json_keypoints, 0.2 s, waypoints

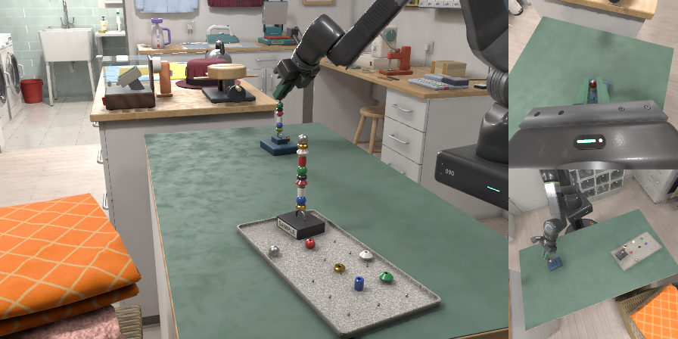R 482 -402 161, 13 -67 -73, -98 -20 1, 12. Base. Camera 1128 736 407, -42 -84 -34, -89 45 0
{"arm": {"points": [466.0, -321.1, 248.5, 497.4, -398.5, 160.9, 466.2, -404.8, 161.0]}, "base": [0.0, 0.0, 0.000]}

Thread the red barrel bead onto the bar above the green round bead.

{"arm": {"points": [465.9, -320.8, 242.5, 508.1, -395.9, 154.9, 456.4, -406.6, 155.0]}, "base": [0.2, 0.2, 0.000]}
